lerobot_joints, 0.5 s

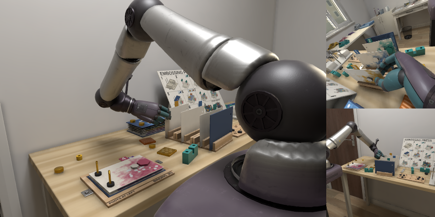R joints 7 63 1 64 -54 98 -154, 550 -260 100, 6 -86 -50, -100 -8 2, 9, tips 15 35 124, 24 59 125, 7 59 125, -10 40 66, -21 39 60. Torso joints 626. Base. Camera -23 296 298, 71 -67 -21, -69 -72 -3
{"j1.pos": 6.9, "j2.pos": 63.0, "j3.pos": 1.2, "j4.pos": 64.0, "j5.pos": -54.1, "j6.pos": 98.4, "j7.pos": -153.8, "grip.pos": 9, "thumb_x.pos": 15.3, "thumb_y.pos": 35.1, "thumb_z.pos": 124.0, "index_x.pos": 23.5, "index_y.pos": 58.9, "index_z.pos": 125.2, "middle_x.pos": 6.8, "middle_y.pos": 58.8, "middle_z.pos": 125.0, "ring_x.pos": -9.9, "ring_y.pos": 40.2, "ring_z.pos": 66.0, "little_x.pos": -21.0, "little_y.pos": 39.3, "little_z.pos": 59.7, "t1.pos": 626.4, "forward.pos": 0.0, "left.pos": 0.0, "turn_left.pos": 0.0}

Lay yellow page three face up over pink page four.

{"j1.pos": 6.9, "j2.pos": 62.9, "j3.pos": 1.2, "j4.pos": 64.0, "j5.pos": -54.1, "j6.pos": 98.5, "j7.pos": -153.9, "grip.pos": 0, "thumb_x.pos": 15.4, "thumb_y.pos": 41.0, "thumb_z.pos": 124.5, "index_x.pos": 23.6, "index_y.pos": 53.6, "index_z.pos": 125.4, "middle_x.pos": 5.8, "middle_y.pos": 56.0, "middle_z.pos": 125.2, "ring_x.pos": -10.0, "ring_y.pos": 40.3, "ring_z.pos": 65.5, "little_x.pos": -21.5, "little_y.pos": 39.4, "little_z.pos": 59.4, "t1.pos": 626.4, "forward.pos": -0.1, "left.pos": -0.2, "turn_left.pos": 0.0}
